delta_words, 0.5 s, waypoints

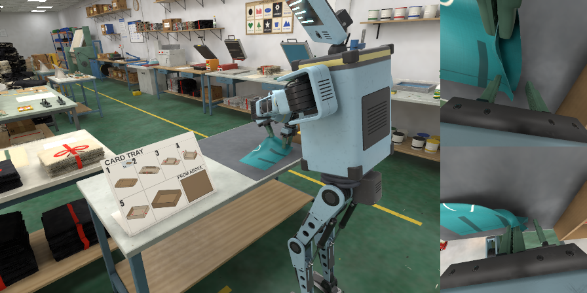R 282 582 1490, 36 85 -39, 69 4 73, 2. L 363 639 1455, -11 99 4, 68 5 73, 51. Base. Camera 1474, -2 40 92, 100 5 0

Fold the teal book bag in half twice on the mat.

R right 0 open 2 L left 1 down 20 away 1 tipaway 0 B500500500
